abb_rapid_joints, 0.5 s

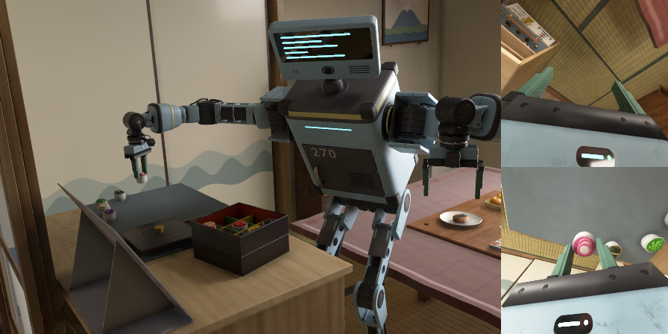R joints 109 91 -76 70 -90 91 -122, 380 -719 104, -1 0 -100, 98 21 -1, 43. L joints 145 92 -94 125 -80 105 -132, 355 445 188, 0 0 -100, -25 97 0, 110. Torso joints 334. Base. Camera 1615 773 613, -77 -59 -26, -59 80 -6
T_ROB_R: MoveAbsJ [109.0,90.5,-75.9,70.4,-90.4,91.4,-122.2], vmax, fine, tool0;
T_ROB_R: g_MoveTo 42.7;
T_ROB_L: MoveAbsJ [144.6,92.2,-94.4,124.9,-80.4,105.3,-131.6], vmax, fine, tool0;
T_ROB_L: g_MoveTo 110.0;
Set_torso [333.7];
Set_base [0.0,0.0,0.0];

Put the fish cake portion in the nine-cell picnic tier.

T_ROB_R: MoveAbsJ [107.5,90.6,-72.0,93.8,-89.3,94.2,-112.1], vmax, fine, tool0;
T_ROB_R: g_MoveTo 38.8;
Set_base [0.1,-0.1,0.0];
